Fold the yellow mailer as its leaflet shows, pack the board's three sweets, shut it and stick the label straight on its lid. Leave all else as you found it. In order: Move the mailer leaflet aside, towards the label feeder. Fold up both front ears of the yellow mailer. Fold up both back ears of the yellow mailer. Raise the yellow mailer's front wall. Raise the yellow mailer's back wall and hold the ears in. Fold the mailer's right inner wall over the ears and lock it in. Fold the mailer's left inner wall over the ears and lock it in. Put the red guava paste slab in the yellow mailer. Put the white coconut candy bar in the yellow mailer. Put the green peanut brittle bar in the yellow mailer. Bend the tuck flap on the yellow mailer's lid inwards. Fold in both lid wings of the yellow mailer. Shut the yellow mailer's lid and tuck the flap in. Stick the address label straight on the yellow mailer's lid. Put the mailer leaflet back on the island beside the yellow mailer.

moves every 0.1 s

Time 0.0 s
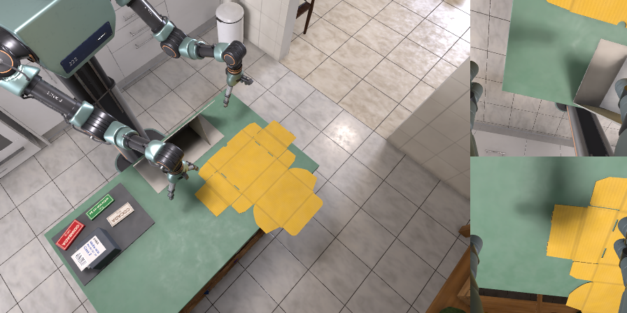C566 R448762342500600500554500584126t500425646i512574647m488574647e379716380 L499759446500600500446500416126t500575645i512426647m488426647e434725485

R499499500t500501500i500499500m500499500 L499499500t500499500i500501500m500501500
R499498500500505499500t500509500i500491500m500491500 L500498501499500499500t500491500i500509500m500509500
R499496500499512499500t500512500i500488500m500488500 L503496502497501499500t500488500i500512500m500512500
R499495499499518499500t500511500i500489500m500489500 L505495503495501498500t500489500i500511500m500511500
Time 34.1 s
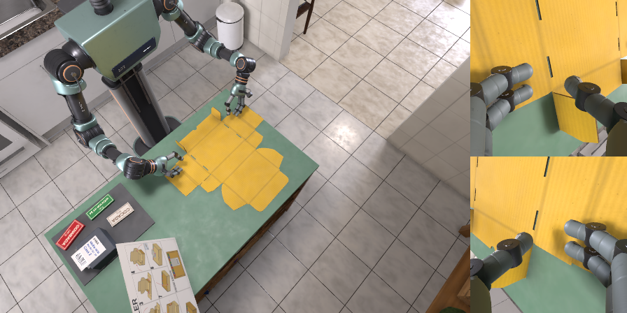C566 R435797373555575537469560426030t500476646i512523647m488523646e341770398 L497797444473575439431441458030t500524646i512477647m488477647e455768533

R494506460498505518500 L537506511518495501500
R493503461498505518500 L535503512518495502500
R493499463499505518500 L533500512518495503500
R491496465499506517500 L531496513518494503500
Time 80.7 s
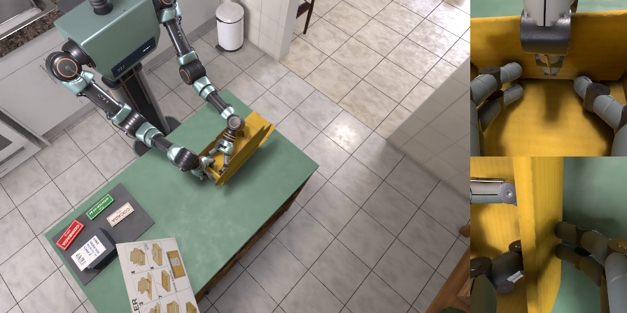C566 R470803369528594517441531426005t500490641i512512643m488512643e391760407 L474806374455549426421516559050t500533646i512467647m488467647e449759475

R501510506t500517492i500481492m500482492 L498500500
Rt500520489i500484494m500484494 L499501500
R502509506 L499505500i500501500
L499508500
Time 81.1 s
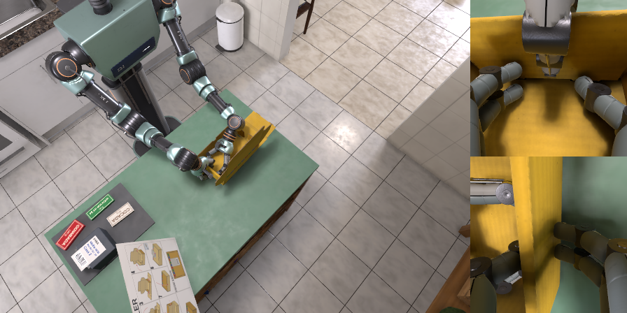C566 R470803369528594517441531426005t500490641i512511642m488511642e390760407 L474806374455549425421516559051t500534646i512467647m488467647e449759475

L499509501
Li500501500
hold
hold
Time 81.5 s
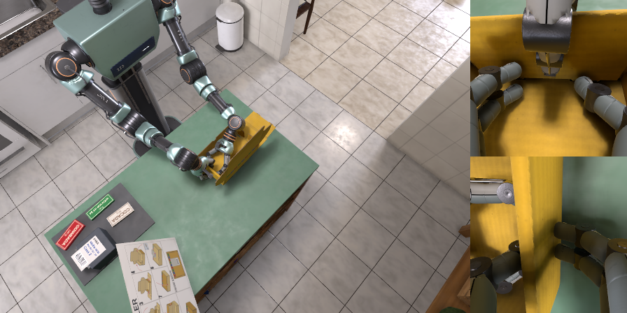C566 R470803369528594517441531426005t500490641i512512643m488512642e391760407 L474806374454548425421515559050t500534645i512466647m488467647e451758475

R500507504t500511495i500492498m500492498
R499506503t500499500i500499500m500499500 Li500502500
R498504502t500499500i500501500m500501500
R498500501
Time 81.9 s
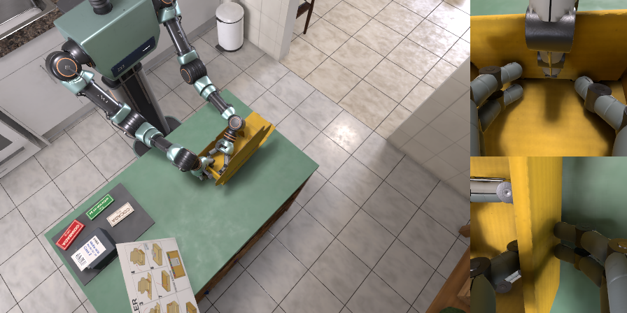C566 R469803370528594518441531426008t500487642i512512643m488512643e390760406 L474806374454548426421515559051t500534645i512467647m488467647e451758475

R498484500t500500499i500501500m500501500
R499466500t500498500i500502500m500502500
R499453498t500485502i500515502m500515502
R498452498500498500500t500478503i500518503m500518503
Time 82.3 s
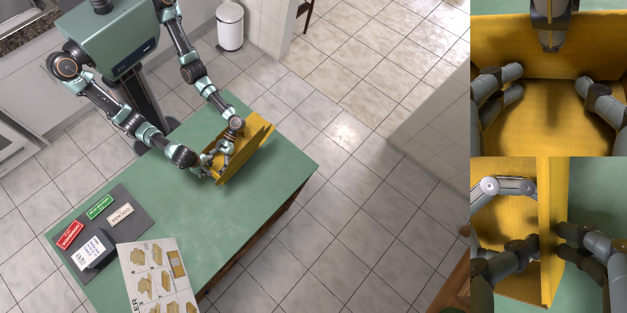C566 R469792370528594519441532426015t500484642i512516644m488516643e392759405 L474806374454548426421515559051t500535645i512467647m488467647e451758475

R499469498498492499500t500482503
R500489499497485497500m500509502
R501499499496482496500i500504501 Li500501499
R501501499496481496500 Lt500499501
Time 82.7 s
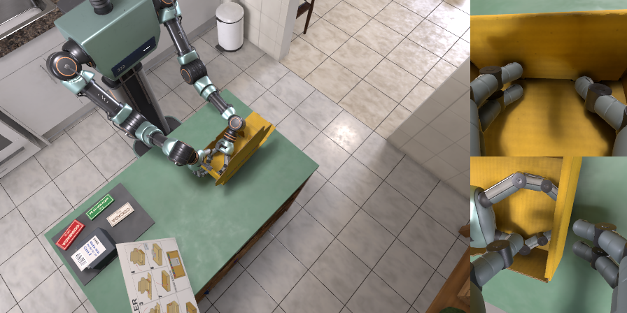C566 R469784369528594520456531416048t500466645i512531646m488532646e393757403 L474806374454548426421515559051t500535645i512467647m488467647e450758475

R501500500496481496500m500501500 Li500500499
R500500500496481496500m500501500
R500500500495481496500
R500501499495481496500 Li500500501
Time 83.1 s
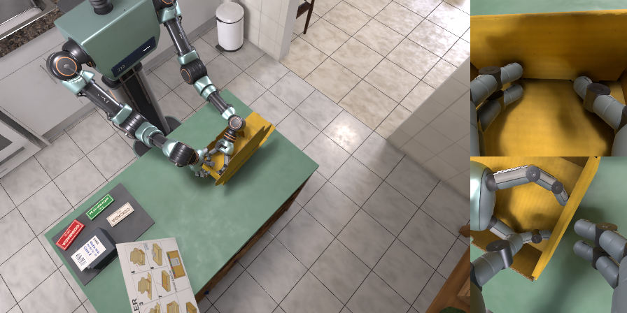C566 R469784369528594521482527405049t500466645i512532647m488533647e394756403 L474806374453548426421514560049t500533646i512467646m488467647e451758475

R501500500496481496500 Lt500501501
R501500500496481496500
R501500500496481496500 Li500499501
R500500499496481496500 Li500499500
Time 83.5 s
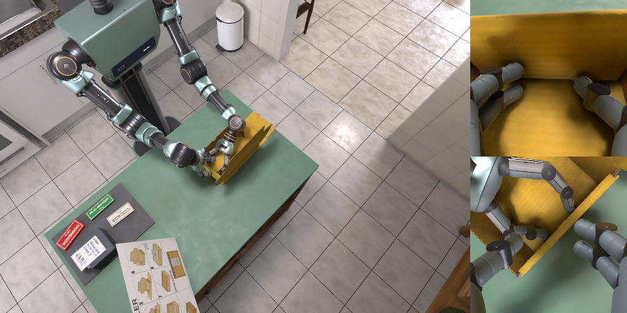C566 R469784370527593523510521403049t500466645i512532647m488533647e394755402 L474806374453548426421514559049t500534646i512468647m488467647e451758475

R500500499496481496500 Lt500501500
R500500499496481495500 Li500498500
R501500500496481495500
R501500500496481495500
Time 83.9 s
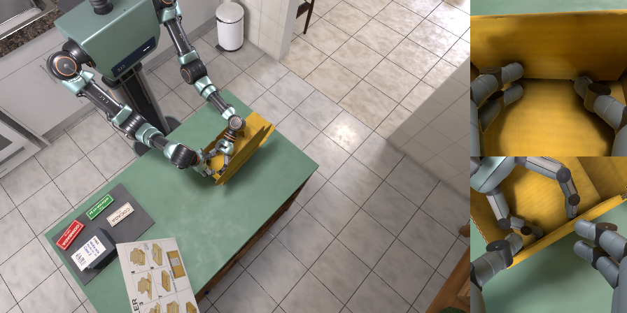C566 R470784369527593525537514408049t500466645i512532647m488533647e394755401 L474806374453548426421514559050t500534645i512468646m488467647e451758475

R501500500496481495500
R500500500496481495500 Li500498501
R500500500496482495500 Li500497501
R501500500496481495500
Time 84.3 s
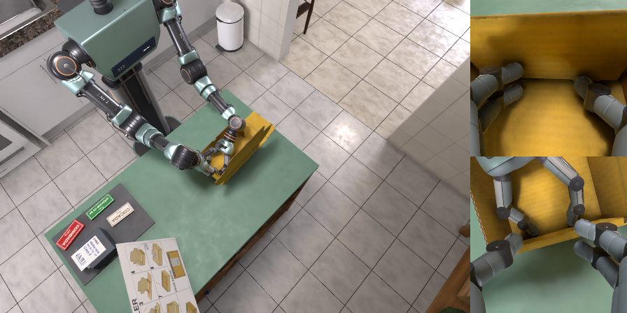C566 R470784370527593527561505421049t500466645i512532647m488533647e394754400 L474806374453548426421514559050t500534645i512468647m488467647e451758475

R501500499495481495500
R501499499496482495500
R500500500496481495500
R500500500496482495500
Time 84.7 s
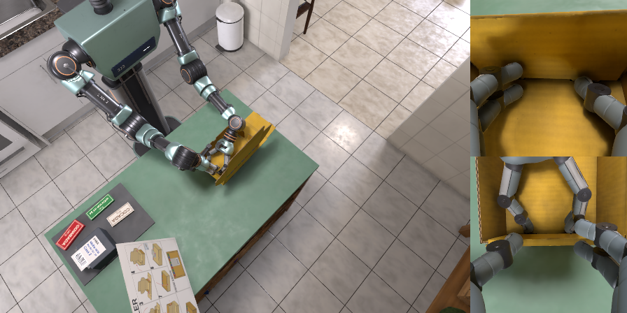C566 R470784370526592528580496440049t500466645i512532647m488533647e395754400 L474806374453548426421514559050t500534645i512467647m488467647e450758475

R500500500498489497500
hold
R499500499500499500500
Lt500502501
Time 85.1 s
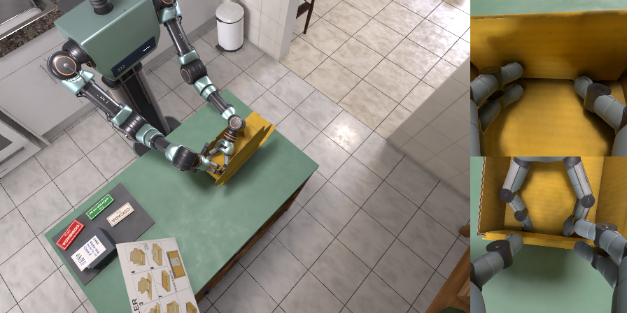C566 R470784370526592529585493448049t500466645i512532647m488533647e395753399 L474806374453548426421514559050t500534645i512467647m488467647e450758475

hold
R500500500
Li500497500
hold
R499500499
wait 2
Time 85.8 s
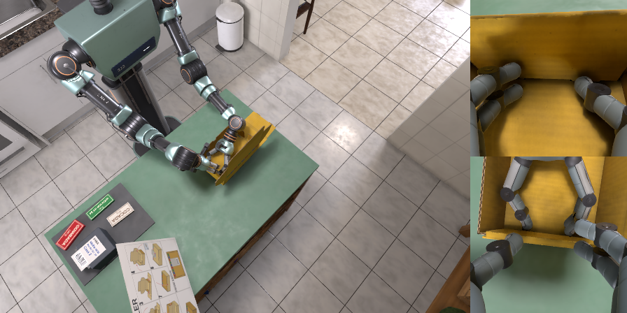C566 R470784370525592529585492449049t500466645i512532647m488533647e395753399 L474806374453548426421514559051t500534646i512466647m488467647e451758475

hold
R501505499499501501500 L498507498
R502509499497501502500 L498506496i500499501
R502511500497500503500 L498506496
R502511500498500502500 Li500500501
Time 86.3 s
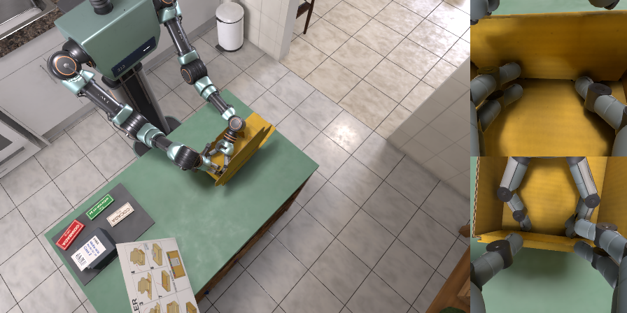C566 R471787370523594526585493448049t500466645i512532647m488533647e396753401 L474806373453549426421514560052t500535646i512465647m488467647e451757474

R501510499
R500513500499500500500 Li500501500
R500517500 L500507501500500498500t500501500
R500520499 L502507502i500502499
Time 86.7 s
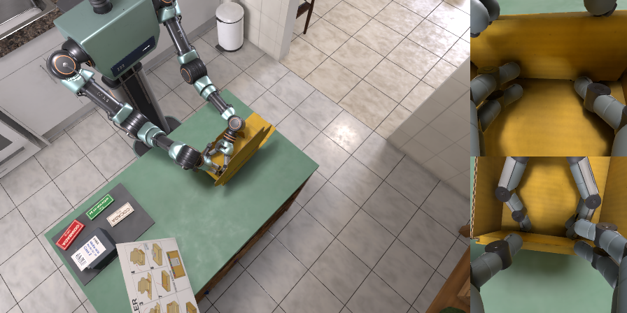C566 R471788370522594525586494449049t500466644i512532647m488533647e397752401 L474806373454549426421515559051t500534646i512465647m488467647e451757474

R499523498t500500502 L501507500i500503499
R499525498 L500507498
Rt500500503 L499506497
L500506497t500503501
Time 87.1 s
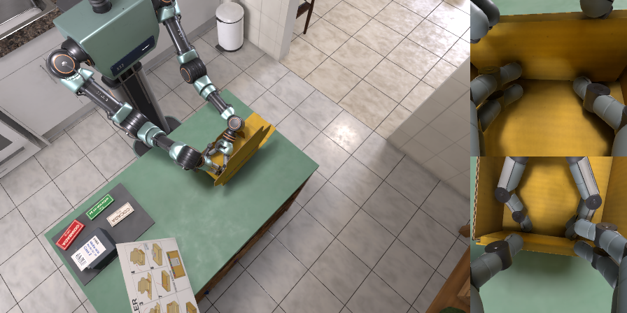C566 R471788370521594526586495449048t500467644i512532647m488533647e397752400 L473806373454549426421516559049t500533645i512466647m488467647e451756474

Rt500499504 L503506500t500504501
L505506503
Rt500499504
Rt500498504 Lt500504501
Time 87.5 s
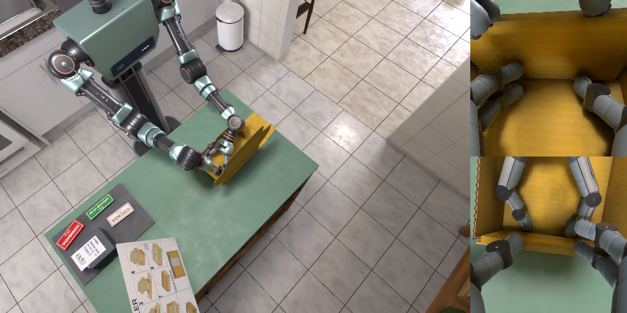C566 R471788370521594526586496448049t500467645i512532647m488533647e398751400 L474806374454549426421516559049t500533646i512467646m488467647e451757474

L504507501
Li500499500
Lt500504500
hold
R499524499499501497500 L503506501
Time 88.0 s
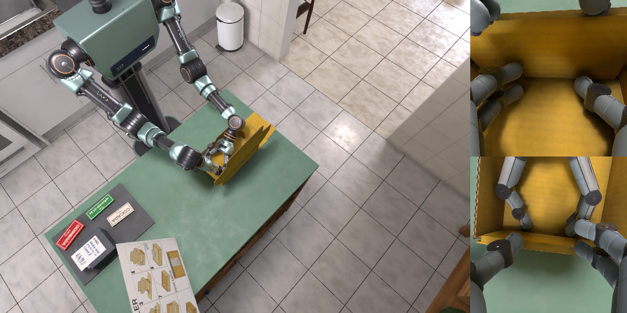C566 R471788370520594526586496448049t500467646i512532647m488533647e398751399 L474806374454549426421516559051t500534646i512467646m488467647e451757474

R499509498504501492500 L505499503
R499494498509500488500t500497502 L509490507
R499491499507500489500 L518477518
Rt500499500 L525466531t500498500
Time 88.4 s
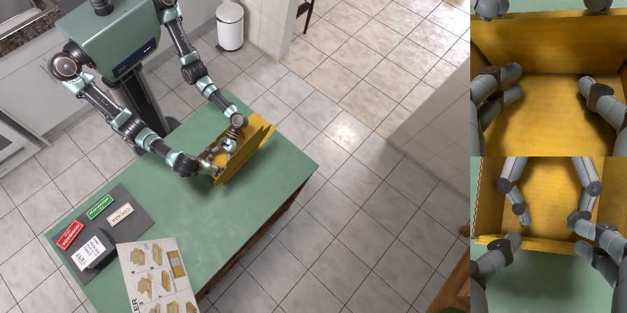C566 R472787369529589535585494447051t500464648i512532647m488533647e394754397 L478803376454550426421515559054t500537646i512467646m488467647e451760477

R497494504t500501498 L528462541t500497500
L530463542t500496500i500504500m500505500
L531466539t500488500i500510500
L532470535501500501500i500510500m500505500
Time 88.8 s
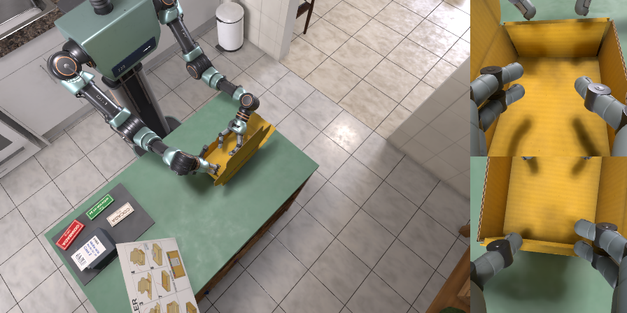C566 R471785370531589535585491447050t500465646i512532647m488533647e393754397 L491788393455550426421516559046t500533646i512470647m488470647e457762488

R500501499 L526482527504496505500t500494500i500505500m500506500
L519494519509492509500t500497500i500503500m500506500
L514502516511490512500t500497499m500502499
R499499502500501499500 L515502515512489512500t500491498i500506499m500504499
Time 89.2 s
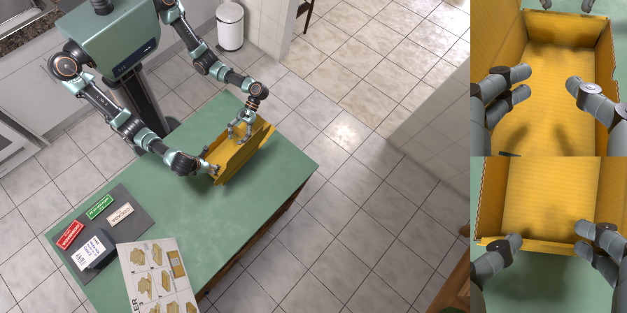C566 R471785369531589535585491447050t500466646i512532647m488533647e393754397 L500784401456553427415502553032t500525646i512476646m488475647e463761493

R504502506503504497500 L516503516512489512500t500499500i500501500m500502500
R510505510505508495500 L516502515511489512500
R513506513507511493500 L516502516511488512500
R513508515506510493500 L515502516511488511500
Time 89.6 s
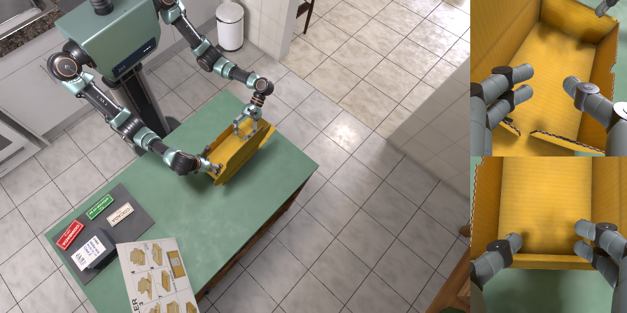C566 R475787373540584537578490439050t500465646i512532647m488533647e391757400 L507785408458557429409479537029t500523646i512478646m488477647e467759497

R516520519504506496500 L514502516511488511500
R519534524 L514502516511488511500
R516543520 L516503517511487511500
R509542513 L516503517511487511500
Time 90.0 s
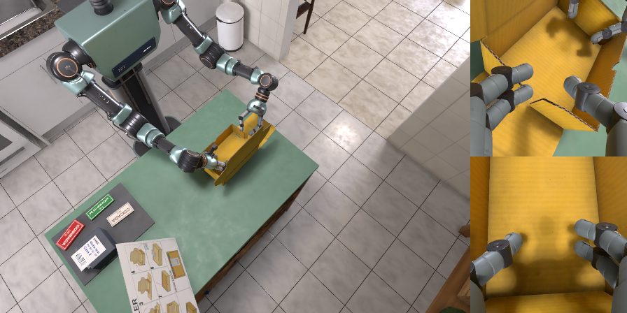C566 R482799381544581538575490434050t500465646i512532647m488533647e392758406 L513787414461561431410460516029t500524646i512477646m488477647e471758500

R502532505 L515503517511487511500
R499521502 L514503517510487511500
R497515499 L514504518510487510500
R498517499499501500500 L515505517510486511500
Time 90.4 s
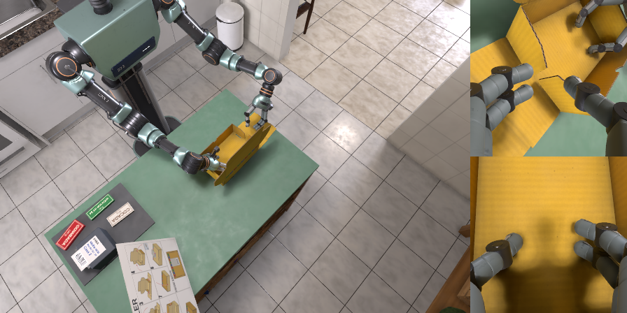C566 R483806382545581538575490434049t500466645i512532647m488533647e392758406 L519788422463565433416446493029t500524646i512477646m488477647e474756503

R498517499 L517507516510486511500
R498517499 L517507516510486511500
L516507516509486510500
L516506517509486510500
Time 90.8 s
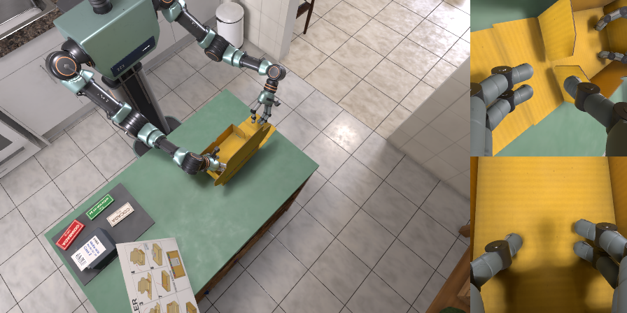C566 R484806382545581539574490434050t500466645i512532647m488532646e393758405 L526790429466569435429436470029t500524646i512477646m488477647e477754506

L516507517509486511500
Rm500501501 L516507517509485511500
L514507517509485510500
Rt500500502m500502501 L515507518509485510500
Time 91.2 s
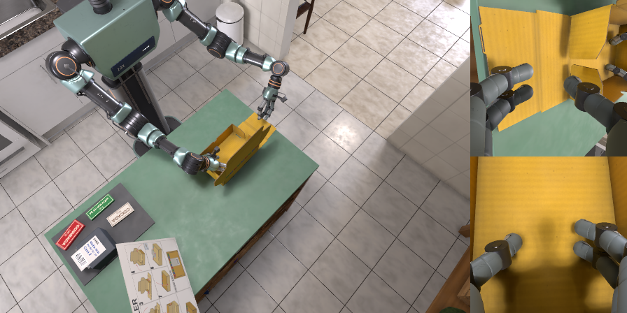C566 R484806382545581539575490434050t500465645i512532647m488532646e393758405 L532793437469572437448432448029t500524646i512477646m488477647e480752510

L515507518509485510500
L514506517508486510500
Rt500500502 L509504510505491506500
Rm500502501
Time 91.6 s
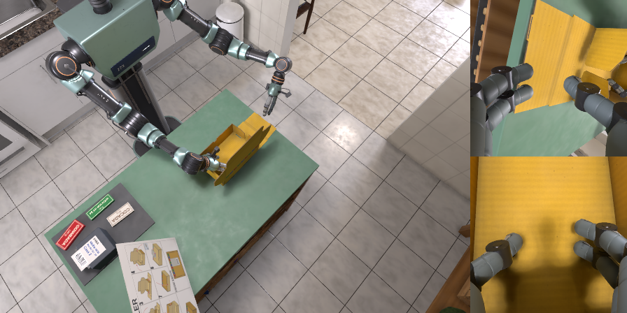C566 R484806382545581539575490434049t500466645i512532647m488532646e393758405 L537795444471574439468433434029t500524646i512477646m488477647e482750512

hold
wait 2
Rm500503501
L502501497
L502502496
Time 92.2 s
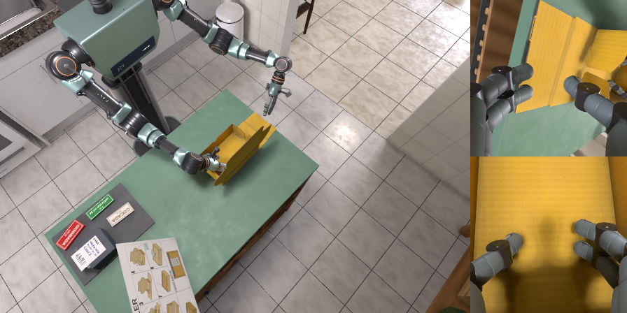C566 R483806382545581539575490434049t500466646i512532647m488532647e393758405 L537796444471574439468433433029t500524646i512477646m488477647e482750512

hold
hold
hold
L500511492504501499500
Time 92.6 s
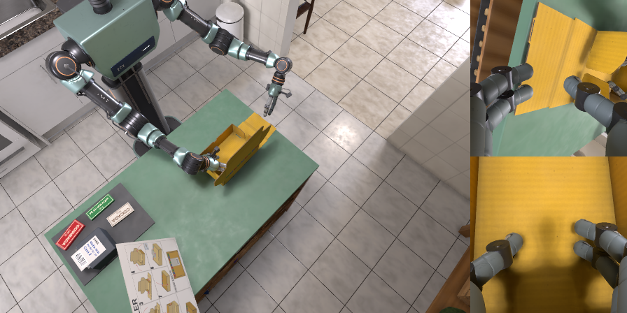C566 R483806382545581539575490434049t500466646i512532647m488532647e393758405 L537796444471574440468433433029t500524646i512477646m488477647e482750512

L499522487507502497500
Rm500504501 L498523486508502496500
L498517491507500496500
L498509494505500498500
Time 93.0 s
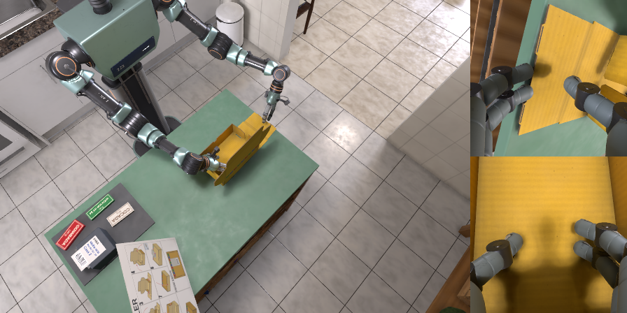C566 R483806382545581539575490434049t500466646i512532647m488532647e393758405 L536804440474581448463442427029t500524646i512477646m488477647e481750505

Rm500504500 L497505496
L497501495
L497501495499500501500
L498497496493500504500
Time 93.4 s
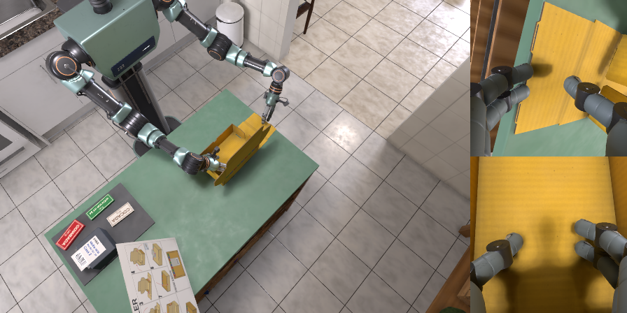C566 R483806382544581539575491434050t500466646i512532647m488534646e393757405 L536804439474581448463442427031t500524646i512477646m488473647e481751504

L498493498486500507500m500504499
Rt500499501 L498491498482499509500m500507499
L496490496482499510500t500503500i500497500m500506498
L492487491483499509500m500508498
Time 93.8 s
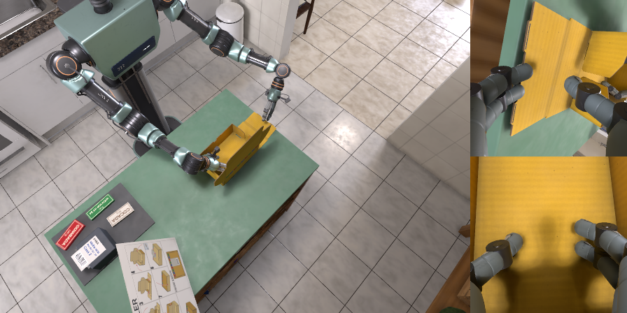C566 R484806382544581539575491434050t500466645i512532647m488534646e393757405 L536800439467565432471424442036t500525646i512476646m488467647e483749508

L487484485485498509500t500505500i500495500m500508498
L484483483487498508500m500511498
Rm500502501 L484483482488499507500m500513499
Rt500499502 L484485482488499507500m500512501
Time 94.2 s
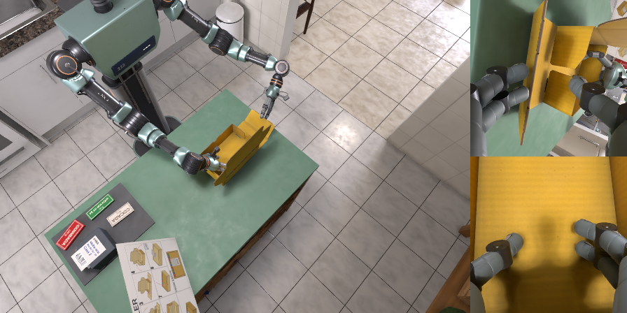C566 R483806382544581538575490434050t500466645i512532647m488534646e393757404 L531792435463550422478414455038t500529646i512473646m488475645e482751512

L488484485489499507500t500503500i500496501m500503502
L492481490490500506500t500503500i500496500m500500501
Rm500502501 L493481490490501505500i500497500m500498501
L491483489490502505500m500498501
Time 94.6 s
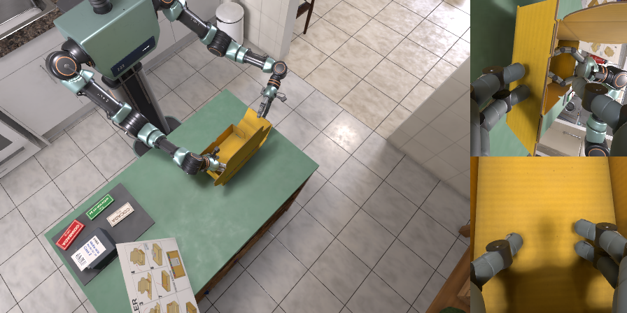C566 R483806382545581539574490434050t500466646i512532647m488534647e393757405 L527784431460536416484407468043t500531646i512469647m488474647e480753512

L491484488491503505500m500498501
L494490491m500498500
Rm500501501 Lm500498500
Lm500498500
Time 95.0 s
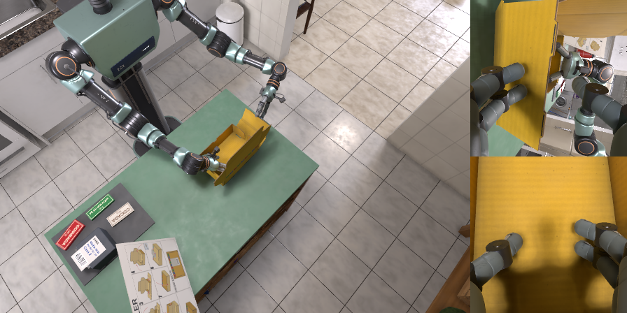C566 R483806382545581539574490434050t500466646i512532647m488533647e393757405 L525780429457530415487404474045t500532646i512469647m488471647e479753511

Lm500498500
hold
Lm500499499
L500500497499500500500t500504500i500496500m500496499
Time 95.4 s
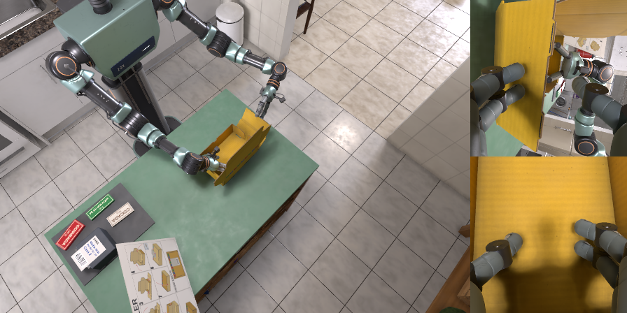C566 R483806382545581538574490434050t500466646i512532647m488533647e393758405 L525780429457529415487404474046t500532646i512469647m488469647e479753511

L495496492496502502500t500505500i500495500m500494499
L490491487493503504500i500496500m500494500
L487488483492504505500m500496500
Rm500501500 L486489482492504505500t500504500i500496500m500494500
